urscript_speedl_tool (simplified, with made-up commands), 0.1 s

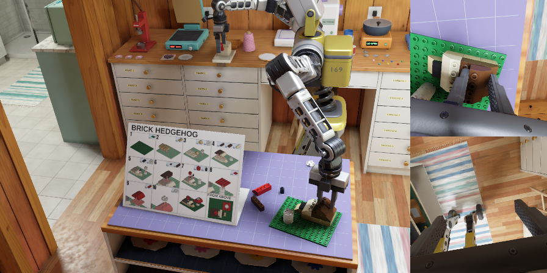R 20 790 2050, 0 100 0, 24 0 97, 110. L 317 946 1019, 0 100 0, 85 0 -53, 31. Base. Camera 1019, -4 55 84, 100 8 0

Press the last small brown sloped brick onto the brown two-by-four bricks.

right: speedl(in_tool([0.000, 0.000, 0.000, 0.00, 0.00, 0.00]), a=5)
right: rq_move(0)
left: speedl(in_tool([0.001, 0.000, 0.023, 0.00, 0.00, 0.00]), a=5)
left: rq_move(207)
set_base([0.000, 0.000, 0.00])
